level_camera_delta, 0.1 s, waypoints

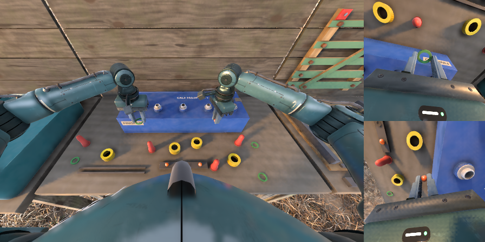R 155 402 374, -1 100 0, -27 0 96, 15. L -193 397 369, -1 100 0, -100 -1 -1, 35. Base. Head 0 48. Camera 555, 0 74 67, 100 0 0

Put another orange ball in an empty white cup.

R529486524500500500496 L546485528500499499491 B499500500 E500499
